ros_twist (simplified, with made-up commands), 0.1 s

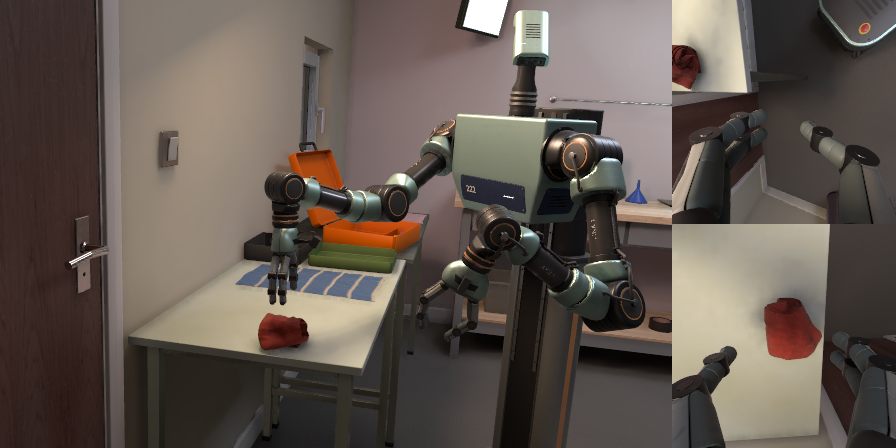R 642 -75 121, -3 6 -100, 65 76 3, 106, tips 0 -62 145, 12 61 146, -12 61 147. L 447 234 119, 24 -33 -91, -65 65 -40, 36, tips 0 27 145, 12 -26 146, -12 -26 147. Base. Camera 1189 1140 538, -47 -86 -19, -88 47 5

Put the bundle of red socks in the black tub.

right_twist: {linear: {x: 0.000, y: 0.005, z: -0.058}, angular: {x: 0.00, y: 0.00, z: 0.00}}
right_gripper: {position: 0.106}
right_thumb: {thumb_x: 0.000, thumb_y: 0.000, thumb_z: 0.000}
right_index: {index_x: 0.000, index_y: 0.000, index_z: 0.000}
right_middle: {middle_x: 0.000, middle_y: 0.000, middle_z: 0.000}
left_twist: {linear: {x: -0.002, y: 0.002, z: -0.060}, angular: {x: 0.00, y: 0.00, z: 0.00}}
left_gripper: {position: 0.036}
left_thumb: {thumb_x: 0.000, thumb_y: 0.000, thumb_z: 0.000}
left_index: {index_x: 0.000, index_y: 0.000, index_z: 0.000}
left_middle: {middle_x: 0.000, middle_y: 0.000, middle_z: 0.000}
cmd_vel: {linear: {x: 0.000, y: 0.000}, angular: {z: 0.00}}
